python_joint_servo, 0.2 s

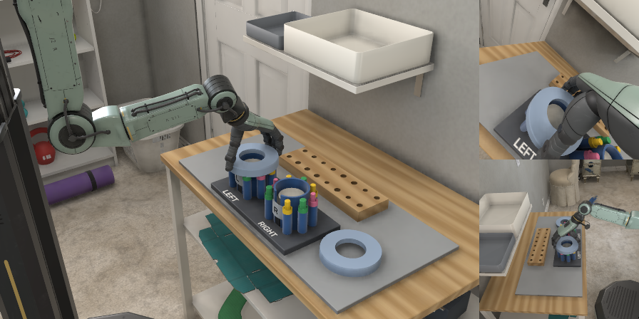R joints -7 -8 109 18 -69 -28, 483 124 128, -2 1 -100, 83 55 -1, 115, tips 22 -23 143, 28 131 143, 5 131 149, -17 127 145. Torso joints 776. Base. Camera 259 -1115 857, 13 85 -51, 98 -17 -4
arm.servo_j([-0.118, -0.148, 1.905, 0.309, -1.199, -0.490])
arm.gripper.move(0.115)
arm.move_thumb(0.022, -0.023, 0.143)
arm.move_index(0.028, 0.131, 0.143)
arm.move_middle(0.005, 0.131, 0.149)
arm.move_ring(-0.017, 0.127, 0.145)
torso.move(0.776)
base.move(0.000, 0.000, 0.000)

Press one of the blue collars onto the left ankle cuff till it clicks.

arm.servo_j([-0.117, -0.146, 1.877, 0.311, -1.181, -0.498])
arm.move_thumb(0.014, 0.007, 0.147)
arm.move_index(0.025, 0.114, 0.148)
arm.move_middle(0.007, 0.099, 0.151)
arm.move_ring(-0.015, 0.115, 0.148)
